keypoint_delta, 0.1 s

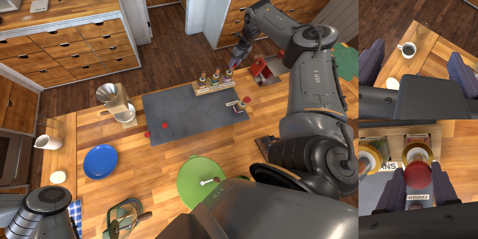R 351 591 611, 0 100 0, 91 0 41, 38. L -698 266 51, -45 70 55, 77 0 64, 94. Base. Head -39 69. Camera 1688, 0 93 36, 100 0 0

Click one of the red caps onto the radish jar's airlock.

R500500500509500504492500497 L500500500 B500500500
